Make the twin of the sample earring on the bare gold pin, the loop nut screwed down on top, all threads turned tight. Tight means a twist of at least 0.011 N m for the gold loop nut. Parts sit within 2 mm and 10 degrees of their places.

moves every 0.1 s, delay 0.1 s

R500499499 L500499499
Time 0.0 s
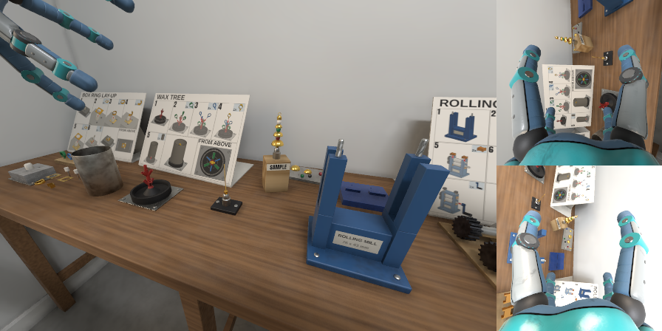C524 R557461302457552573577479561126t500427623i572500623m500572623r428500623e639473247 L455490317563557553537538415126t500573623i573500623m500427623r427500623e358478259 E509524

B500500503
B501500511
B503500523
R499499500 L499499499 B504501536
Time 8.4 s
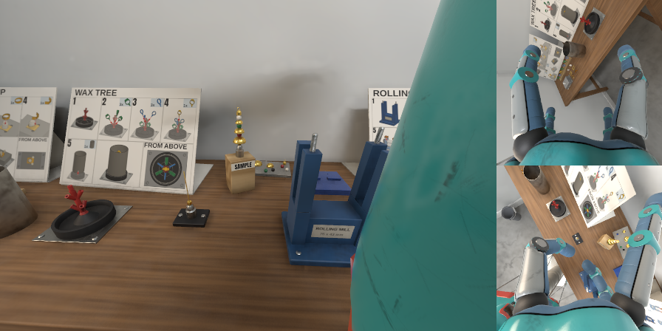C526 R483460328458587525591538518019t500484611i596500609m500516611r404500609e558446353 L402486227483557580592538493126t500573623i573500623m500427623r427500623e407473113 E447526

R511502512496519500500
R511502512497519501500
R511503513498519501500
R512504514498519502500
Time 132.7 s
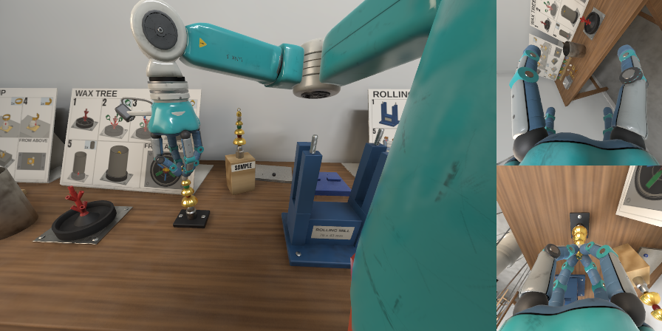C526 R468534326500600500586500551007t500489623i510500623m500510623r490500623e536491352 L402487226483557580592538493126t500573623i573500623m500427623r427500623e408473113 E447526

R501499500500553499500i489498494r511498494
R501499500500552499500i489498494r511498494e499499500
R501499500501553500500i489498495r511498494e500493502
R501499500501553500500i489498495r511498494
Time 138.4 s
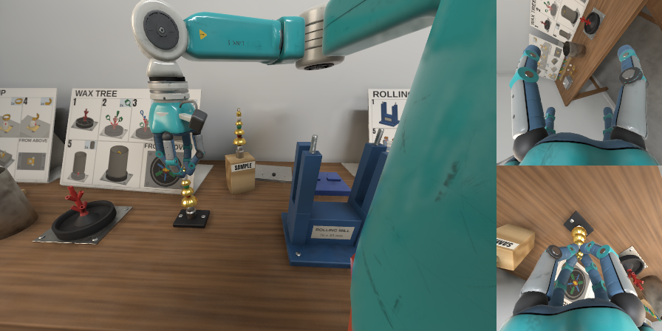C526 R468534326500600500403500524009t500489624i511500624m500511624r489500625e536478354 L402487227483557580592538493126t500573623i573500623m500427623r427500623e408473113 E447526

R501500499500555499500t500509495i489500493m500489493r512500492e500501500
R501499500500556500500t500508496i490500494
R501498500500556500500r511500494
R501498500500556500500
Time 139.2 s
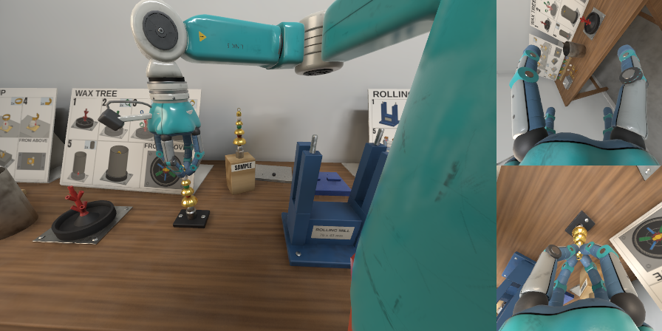C526 R468535326500600500530500595007t500490623i510500623m500510623r490500623e536481354 L402487227483557580592538493126t500573623i573500623m500427623r427500623e408473113 E447526

R501498500500556499500
R501498500500556499500
R501499500500556499500
R501498499500555500500
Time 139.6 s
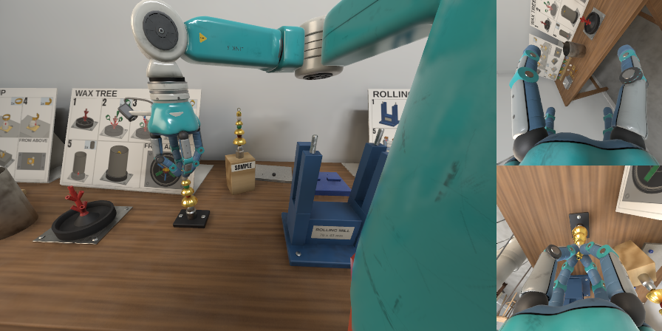C526 R468535326500600500594500534007t500490623i510500623m500510623r490500623e536483354 L402487227483557580592538493126t500573623i573500623m500427623r427500623e408473113 E447526

R501498499501556500500
R501498499500556499500
R501498500500556499500
R501499500500555499500
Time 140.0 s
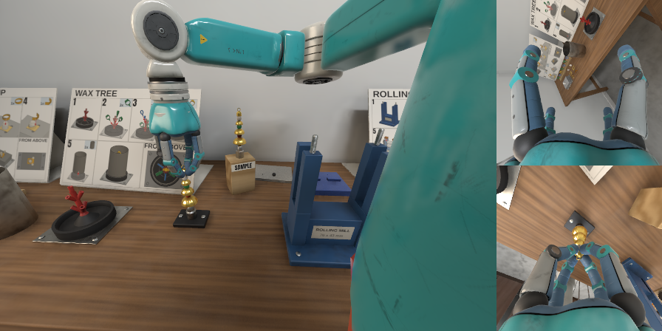C526 R468535326500600500593500464007t500490623i510500623m500510623r490500623e536485353 L402487227483557580592538493126t500573623i573500623m500427623r427500623e408473113 E447526

R501498499500555500500
R501498499500556500500
R501499500500556499500
R501499500500556499500
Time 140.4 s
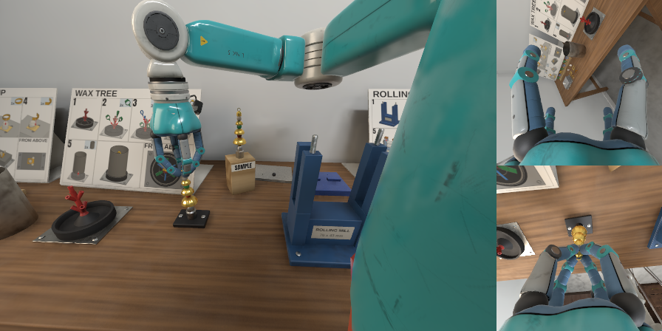C526 R468535326500600500537500407007t500490623i510500623m500510623r490500623e536488353 L402487227483557580592538493126t500573623i573500623m500427623r427500623e408473113 E447526

R501498499500556499500
R501498499500555499500
R501499500500555500500
R501499500500552500500t500506497i493499497m500492496r508499496
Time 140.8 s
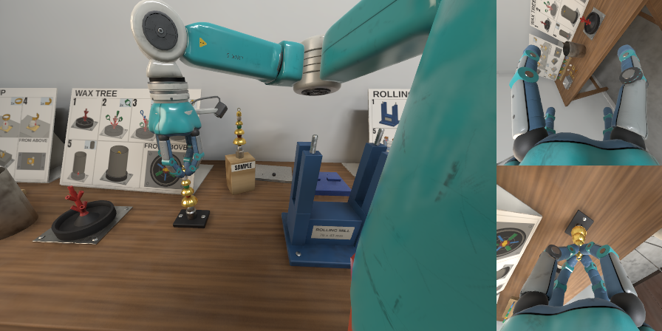C526 R468535326500600500449500414007t500490623i510500623m500510623r490500623e536491352 L401487227483557580592538493126t500573623i573500623m500427623r427500623e408473113 E447526

R501498500500533500500t500502499i498500499m500497499r503500499
R501499500500513499500t500499500i501500500m500501500r499500500
Rt500497500i502500500m500502500r498500500
Rt500496500i503500500m500503500r497500500
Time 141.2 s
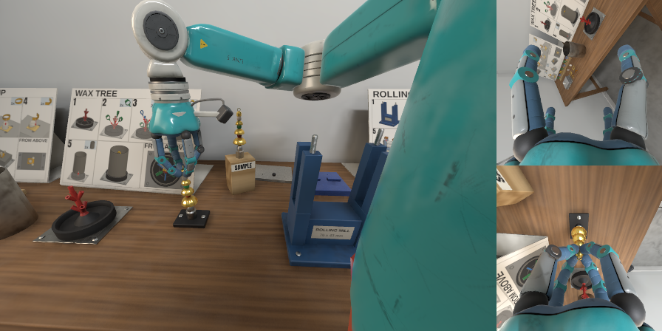C526 R468535326500600500426500433010t500489623i512500623m500512624r488500624e536492352 L402487227483557580592538493126t500573623i573500623m500427623r427500623e408473113 E447526

Rt500495500i504500500m500504500r496500500
Rt500494500i506500500m500506500r494500500
hold
Rm500503500
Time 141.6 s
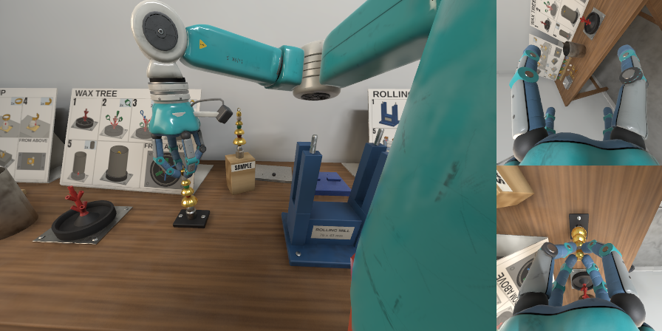C526 R468535326500600500426500433021t500483623i516500623m500517623r483500624e536492352 L402487227483557580592538493126t500573623i573500623m500427623r427500623e408473113 E447526

hold
hold
hold
R500498499500477501500
R500498499500454501500
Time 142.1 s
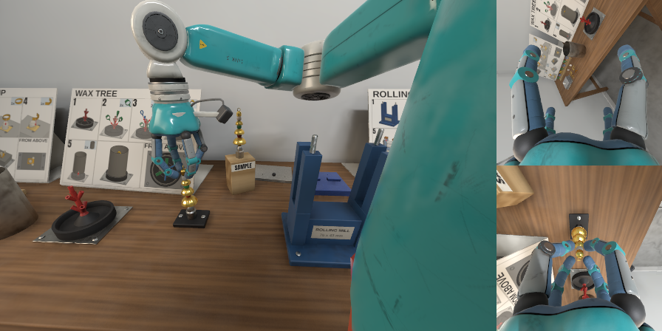C526 R468535326500600500435500424023t500482623i518500623m500518623r482500624e536492352 L402487227483557580592538493126t500573623i573500623m500427623r427500623e408473113 E447526

R500498499500445501500
R501499500500445500500
R501499500500444501500
R501499500500444501500
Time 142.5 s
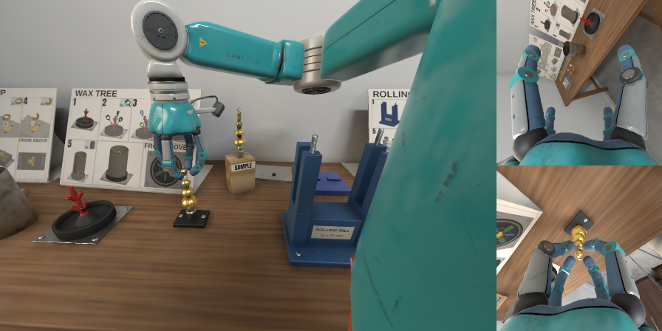C526 R468535326500600500520500402023t500482623i518500623m500518623r482500624e536489353 L402487227483557580592538493126t500573623i573500623m500427623r427500623e408473113 E447526

R500498499500444501500
R500498499500444501500
R500499500500445501500
R501499500501445500500
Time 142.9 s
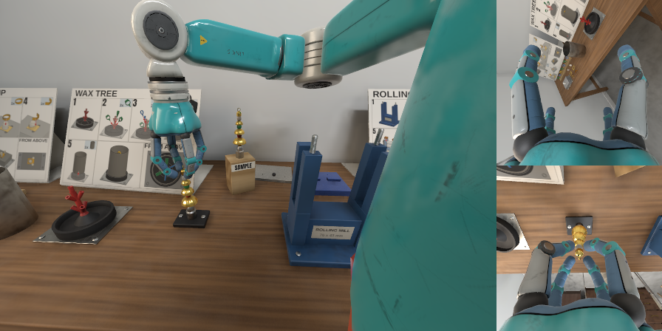C526 R468535326500600500579500439023t500482623i518500623m500518623r482500624e536486353 L402487227483557580592538493126t500573623i573500623m500427623r427500623e408473113 E447526

R501499500501444500500
R500498499500444501500
R500499499499444501500
R501498500500444501500
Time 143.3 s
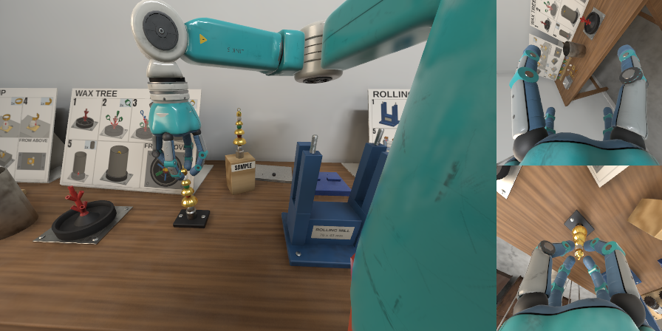C526 R468535326500600500599500516023t500482623i518500623m500518623r482500624e536484354 L402487227483557580592538493126t500573623i573500623m500427623r427500623e408473113 E447526

R501498500500444501500
R500499499500445500500
R500499500500445500500
R500499500500444501500
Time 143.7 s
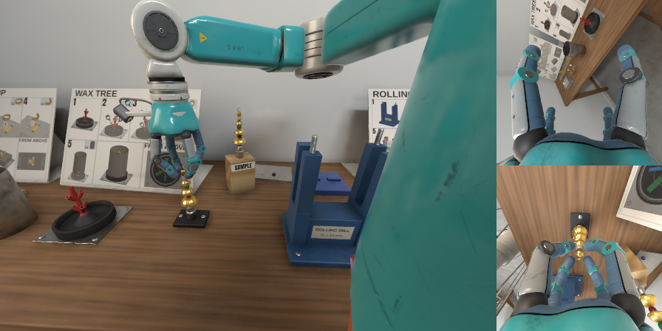C526 R468535326500600500556500583023t500482623i518500623m500518623r482500624e536482354 L402487227483557580592538493126t500573623i573500623m500427623r427500623e408473113 E447526

R501499500500444501500
R501498499500444501500
R500498499500444501500
R500499500500444500500
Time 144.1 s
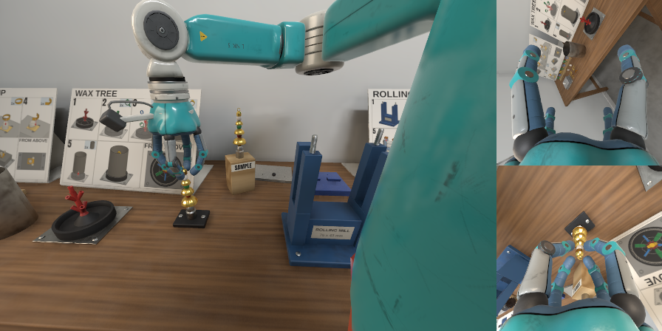C526 R468534326500600500477500597023t500482623i518500623m500518623r482500624e536480354 L402487227483557580592538493126t500573623i573500623m500427623r427500623e408473113 E447526

R501499500500444500500
R501499500500444501500
R500499499500444501500
R500499499500444501500t500505500i496500500m500495500r505500500
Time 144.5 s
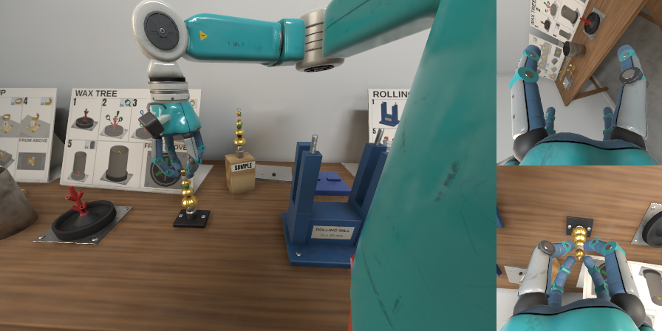C526 R468535326500600500409500540023t500482623i518500623m500518623r482500624e536478354 L402487227483557580592538493126t500573623i573500623m500427623r427500623e408473113 E447526

R500498499500445500500i495500500m500494500r506500500
R501498500500448500500t500505500r506500499
R501499500500467501500t500505500i495500500m500494499r507500499
R501499500500491501500t500505500i495500500m500494500r506500500
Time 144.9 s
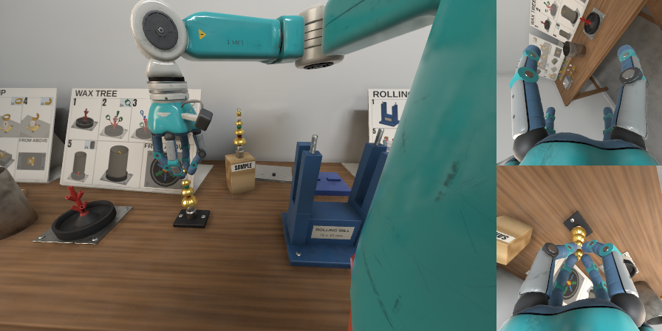C526 R468535326500600500401500484012t500487623i513500623m500512624r487500623e536477355 L402487227483557580592538493126t500573623i573500623m500427623r427500623e408473113 E447526

R501499500500520500500t500505500i495500500m500494500r503500500
R500499499500543499500t500500499i495500499m500499499r500500499
R500499499500554499500t500503498i496500498m500495497r506500497
R501499500500556499500t500507496i492500495m500490494r511500494
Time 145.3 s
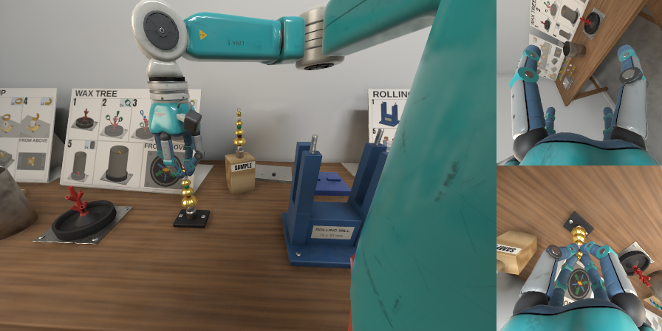C526 R468535326500600500410500543009t500489623i510500624m500511624r489500624e536478354 L402487227483557580592538493126t500573623i573500623m500427623r427500623e408473113 E447526

R501499500500556499500t500509496i491500495m500488494r514500494
R501499499500555500500i490500494m500488494r512500494
R501498499500556500500
R501498500500556500500
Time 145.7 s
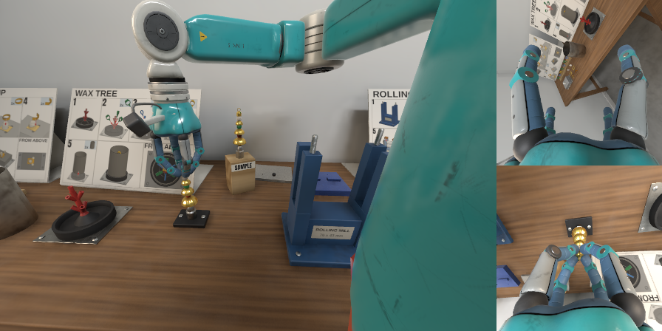C526 R468535326500600500460500591007t500490623i510500623m500511624r490500623e536480354 L402487227483557580592538493126t500573623i573500623m500427623r427500623e408473113 E447526

R500498500500556499500e500501500
R501498499500556499500
R501498499500556499500
R501498500500555500500
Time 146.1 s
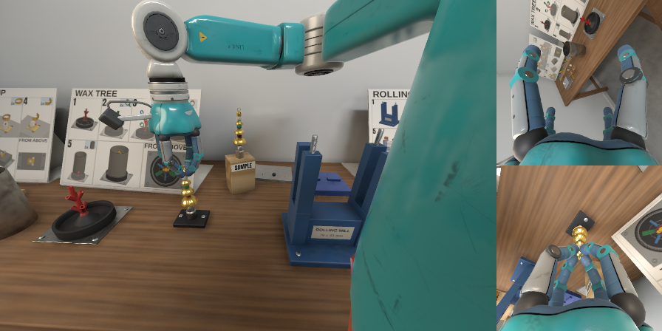C526 R468535326500600500539500592007t500490623i511500623m500510623r490500623e536481354 L402487227483557580592538493126t500573623i573500623m500427623r427500623e408473113 E447526

R501498500500556500500
R501498500500556499500
R501499500500556499500
R501498499500556499500
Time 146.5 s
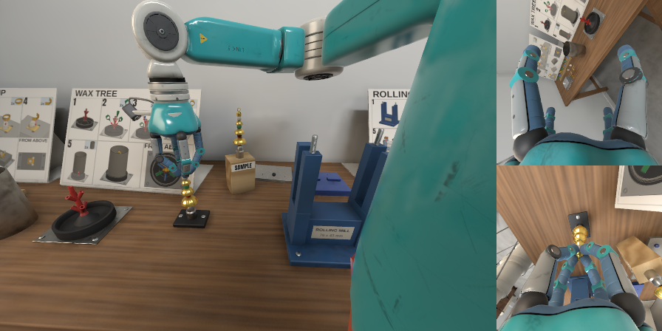C526 R468535326500600500594500534007t500490623i510500623m500510623r490500623e536483354 L401487227483557580592538493126t500573623i573500623m500427623r427500623e408473113 E447526

R501498499501555500500
R501499500500555500500
R501498500500556499500
R501498500500556499500
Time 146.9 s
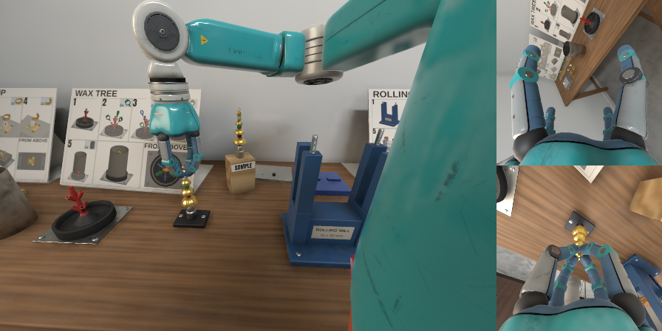C526 R468535326500600500589500455007t500490623i510500623m500510623r490500623e536485353 L402487227483557580592538493126t500573623i573500623m500427623r427500623e408473113 E447526

R501499499500556499500
R501498499500556500500
R501498500500556499500
R501499500500555499500
